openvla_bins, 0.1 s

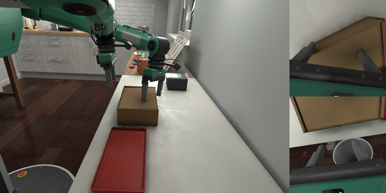R -142 -68 747, 6 91 41, -1 41 -91, 70. L 31 -3 756, -11 95 30, -57 19 -80, 110. Base. Camera 383, 4 -91 -41

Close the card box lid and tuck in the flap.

128 128 128 128 128 128 163 130 122 125 125 126 130 255 128 128 128
